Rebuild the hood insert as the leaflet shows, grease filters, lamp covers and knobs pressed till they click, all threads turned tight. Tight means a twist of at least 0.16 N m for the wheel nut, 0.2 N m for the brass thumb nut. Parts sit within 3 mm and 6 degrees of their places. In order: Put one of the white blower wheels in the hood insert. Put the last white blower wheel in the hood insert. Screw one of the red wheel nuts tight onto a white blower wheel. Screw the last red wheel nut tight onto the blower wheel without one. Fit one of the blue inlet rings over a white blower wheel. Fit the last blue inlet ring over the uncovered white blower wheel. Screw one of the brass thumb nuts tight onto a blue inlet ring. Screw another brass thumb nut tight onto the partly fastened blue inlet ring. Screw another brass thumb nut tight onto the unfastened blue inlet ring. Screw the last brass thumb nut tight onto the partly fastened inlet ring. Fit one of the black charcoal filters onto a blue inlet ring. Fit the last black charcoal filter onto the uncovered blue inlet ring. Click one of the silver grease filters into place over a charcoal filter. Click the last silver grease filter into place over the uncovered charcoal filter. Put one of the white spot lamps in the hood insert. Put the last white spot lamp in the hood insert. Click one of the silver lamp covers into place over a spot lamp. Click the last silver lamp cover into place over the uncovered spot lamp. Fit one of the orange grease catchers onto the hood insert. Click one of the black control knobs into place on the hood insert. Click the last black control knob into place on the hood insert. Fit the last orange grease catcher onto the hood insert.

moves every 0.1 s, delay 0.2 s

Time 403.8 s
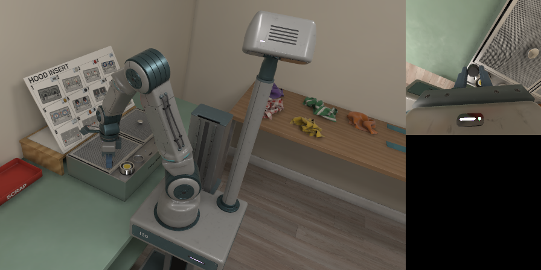C534 R443707484500600500480500598027e479582438

hold
hold
R505500508500501500500
R512500517500502500500
R520500530500507500500
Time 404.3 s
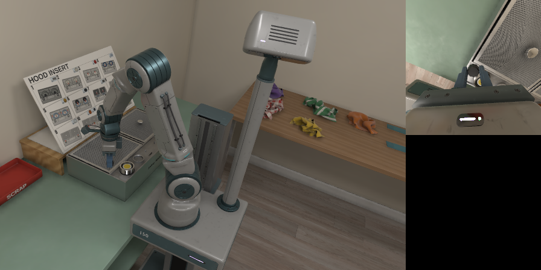C534 R443707484500600500481500598027e479582439

R526500541500513500500
R531500549500520499500
R535500554500526499500
R536502555500527500500
R535504553501525500500
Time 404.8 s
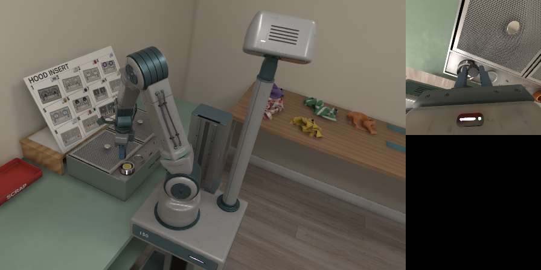C534 R456707504500600500505500600027e475585449

R529507544501519500500
R522511533501512500500
R512514519500506500500
R505515508
R500510501
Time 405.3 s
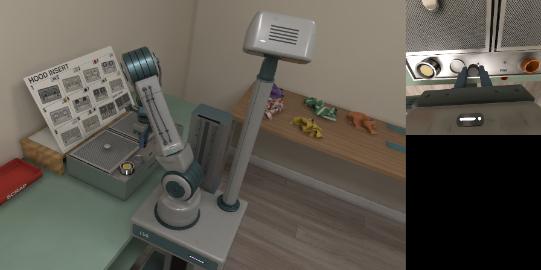C534 R472711527500600500539500592027e469592465

R500503499
hold
hold
hold
R500500499
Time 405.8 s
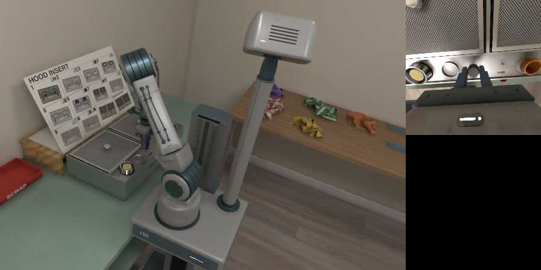C534 R472715528500600500540500592027e468593466

R501501498
R501503499
R501505499
R500505500
R500505500
R500505500
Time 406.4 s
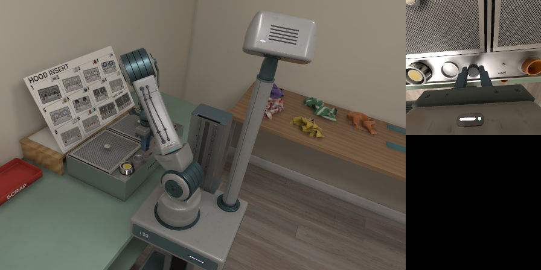C534 R472716528500600500540500592027e468593467

R500505500
R500505500
R500505500501500500500
R500505500
R500505500
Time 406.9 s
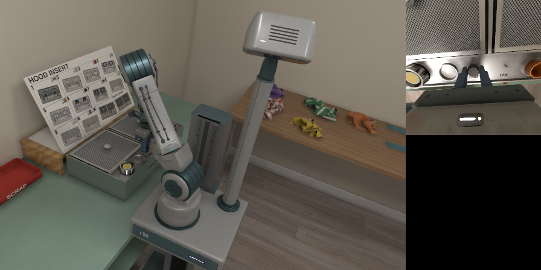C534 R472719528500600500540500592027e467595469

hold
R500500500
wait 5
R500501500
R500503500
R500505500
R500507500
R500508500
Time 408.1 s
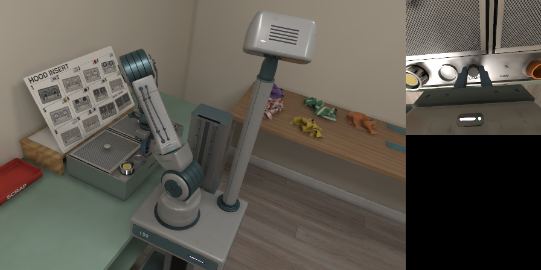C534 R472720528500600501540500592027e467595469

R500508500
R500509500
R500500501
hold
hold
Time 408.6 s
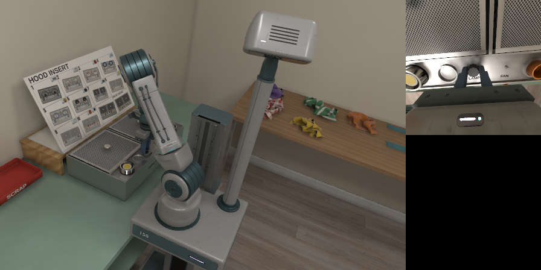C534 R472720528500600500540500592027e467595469

hold
hold
hold
R500499500
R500498500
hold
hold
R500500500
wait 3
